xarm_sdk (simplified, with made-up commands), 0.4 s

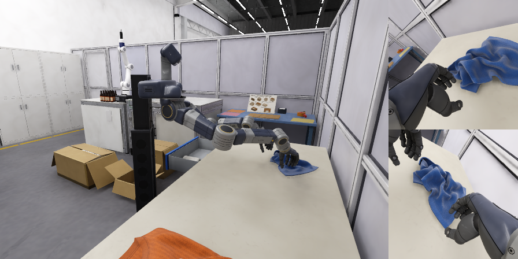R 697 -198 869, 5 14 -99, 85 52 11, 33, tips 14 22 124, 23 71 127, 3 68 125, -13 72 122, -28 70 110. L 678 22 877, 17 -4 -98, -92 -37 -14, 42, tips 14 -17 124, 21 -77 125, 4 -72 125, -12 -73 122, -28 -77 110. Base. Camera 145 -1245 1346, 4 97 -25, 100 -4 1
right.set_servo_cartesian([697.1, -198.3, 868.7, 173.4, -5.2, 121.9])
right.set_gripper_position(290)
right.move_thumb(13.9, 22.1, 124.2)
right.move_index(22.8, 71.4, 126.6)
right.move_middle(3.3, 68.2, 125.4)
right.move_ring(-13.0, 72.1, 122.2)
right.move_little(-28.4, 70.2, 109.9)
left.set_servo_cartesian([677.6, 22.2, 877.3, -171.9, -5.9, -69.1])
left.set_gripper_position(374)
left.move_thumb(14.1, -17.1, 124.0)
left.move_index(20.7, -76.6, 125.4)
left.move_middle(3.6, -72.1, 124.5)
left.move_ring(-12.4, -73.2, 122.1)
left.move_little(-27.7, -76.9, 109.7)
base.move(0.0, 0.0, 0.0)

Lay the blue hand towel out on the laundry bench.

right.set_servo_cartesian([707.0, -191.4, 864.7, 175.3, -4.4, 122.3])
right.set_gripper_position(380)
right.move_thumb(14.9, 18.1, 124.2)
right.move_index(21.3, 75.5, 125.5)
right.move_middle(3.9, 74.0, 125.4)
right.move_ring(-12.4, 75.6, 121.6)
right.move_little(-27.4, 77.3, 108.9)
left.set_servo_cartesian([668.1, 31.2, 881.6, -171.9, -5.8, -72.4])
left.set_gripper_position(411)
left.move_thumb(15.2, -16.4, 124.0)
left.move_index(20.6, -77.9, 125.3)
left.move_middle(3.7, -77.4, 125.6)
left.move_ring(-12.5, -78.5, 121.7)
left.move_little(-27.9, -80.6, 108.9)
